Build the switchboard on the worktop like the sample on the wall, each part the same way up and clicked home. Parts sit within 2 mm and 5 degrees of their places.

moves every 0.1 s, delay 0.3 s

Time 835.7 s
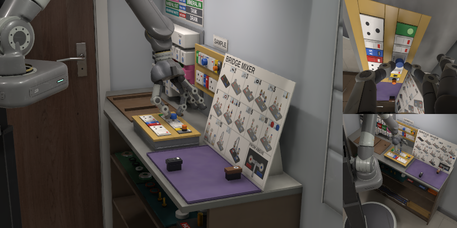C516 R500629699517597480588495547020t500477676i530603672m500520678r470603672e430486691

hold
hold
R500500500500499500500
R500500499501499500500
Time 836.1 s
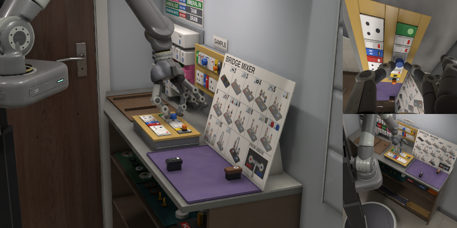C516 R500629699517597480588495547020t500477676i530609669m500520678r470609669e430486691

R500502499
R500504499
R500506500
R500505500
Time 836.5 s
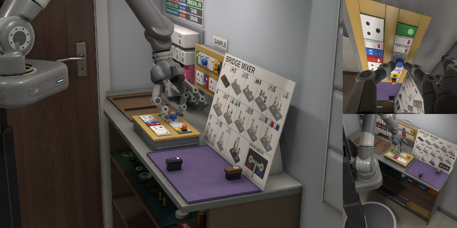C516 R500629699517597481587494548019t500477676i530610668m500520679r470610668e430486691

R500503500
hold
R500500500
hold
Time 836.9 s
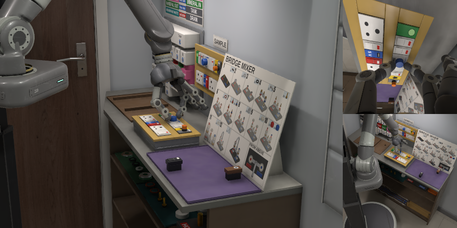C516 R500632699517597481587494548019t500477676i530610668m500520679r470610668e431487691

hold
Rt500502499m500498499
R500499500t500499500m500499500
Rt500498500m500501500
R500498500t500497500m500503500
Rt500496500m500504500
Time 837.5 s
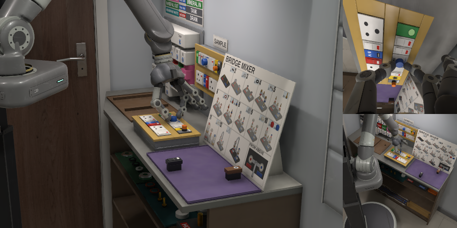C516 R500632699517597481587494548019t500477676i530610668m500520679r470610668e431487691

R500499499501500501500t500496500i500504497m500505500r500504497
R501496498508500506500t500498500i500509494r500509493e511494478
R502491497516499511500i500510493r500511492e519490460
R503489496517499511500i500509493e519491459
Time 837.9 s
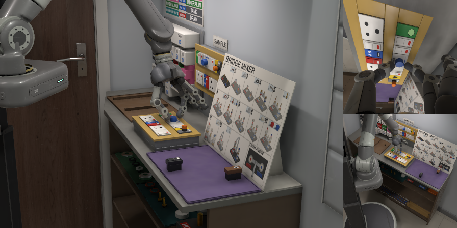C516 R500631699517597481587494548025t500474676i530610668m500523679r470610668e431487691

R502493498511500507500i500506495r500506496e511496475
Ri500505496r500504497
Rr500503498
R500499500
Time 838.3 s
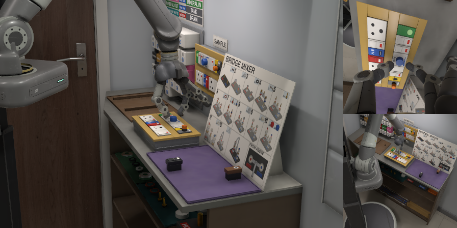C516 R501628698505600498588497548031t500472676i530620661m500526679r470620661e437484679

Rt500506500m500493500
hold
R500499500m500493499
R500500499t500506500m500493499
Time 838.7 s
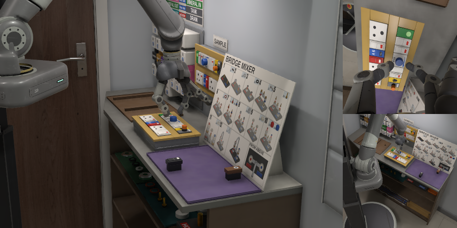C516 R501628698503600502588497548031t500472676i530625657m500526679r470624658e438484677

R500501499t500505500m500494500
Rt500505500m500495500
Rt500505500m500495500
Rt500505500m500494500
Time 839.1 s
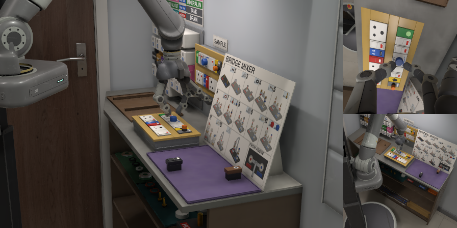C516 R501627698503600502588497548017t500478676i530625657m500518678r470624657e438484676

Rt500505500m500495500
Rt500505500m500495500
R500503500t500505500
R500509500t500505498m500492497r500499501
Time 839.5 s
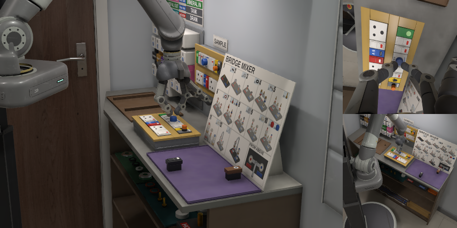C516 R501628698502600502588497548005t500484676i530625657m500512678r470624657e438484676

R500515500t500517492i500496503m500474486r500496503
R499517500t500520490i500491508m500470483r500493506
R499520500t500532482m500456470r500493506
R500520500t500534479i500492506m500453465r500492506
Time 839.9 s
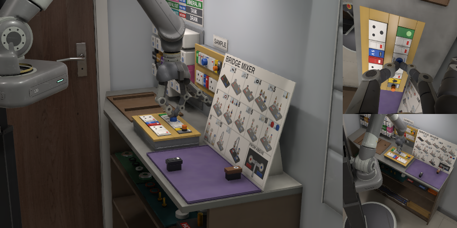C516 R501629698502600502588497548000t500488676i530625657m500509679r470624657e439485677

R500520500i500492506r500492506
Ri500492506r500492506
Ri500492505r500492505
R500516501t500531482m500456469
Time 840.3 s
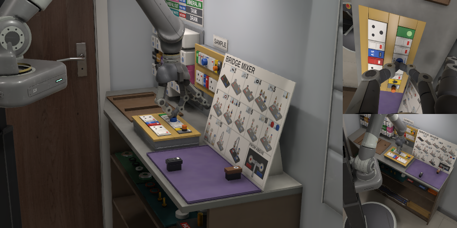C516 R501630698503600502588497548000t500489675i530616665m500505676r470617664e439485677

R500506501t500514491i500503498m500476485r500502498
R500496500t500486500i500513491m500513500r500513490
R500488500t500473501i500517487m500534502r500516489
R497481499t500471502m500535503r500514490
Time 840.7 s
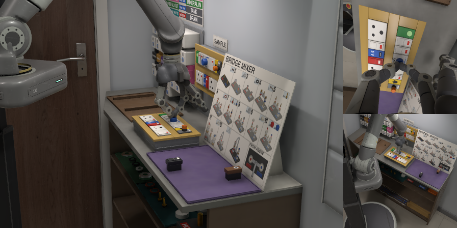C516 R501630698503600502588497548000t500489675i530606671m500505675r470606671e439485677

R490478497
R484475494i500504497
R477469492t500494500
R474464491t500497500r500501499
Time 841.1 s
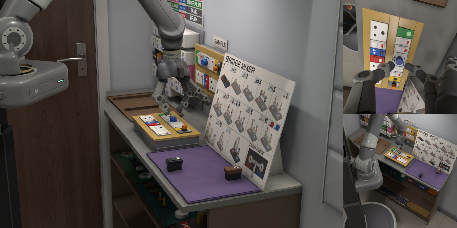C516 R500625698502600502588497548037t500469675i530621660m500530677r470622660e436482676

R475465490
R478471492
R485480495
R491489497i500502498r500502498
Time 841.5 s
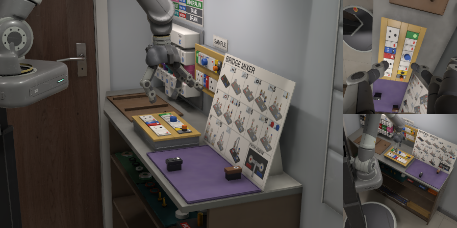C516 R491612695503600502588496548059t500458676i530624658m500540678r470624658e424472669

R497496499
hold
hold
R500500500
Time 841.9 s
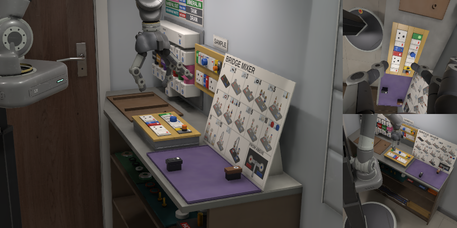C516 R484603692503600502588496548059t500457676i530623658m500540678r470623658e414467664

hold
hold
hold
hold
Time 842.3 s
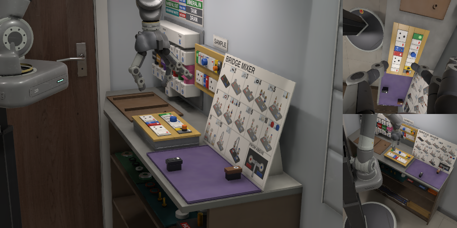C516 R484602692503600502588497548059t500457676i530623659m500540678r470623659e414467664

hold
hold
hold
hold
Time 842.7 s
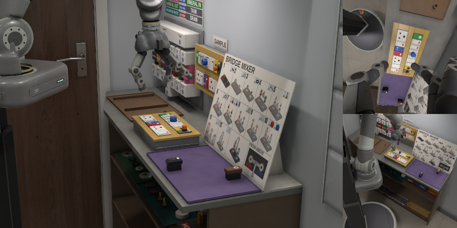C516 R484602692502600502588497548059t500457676i530623659m500540678r470623659e414467664

hold
hold
hold
hold
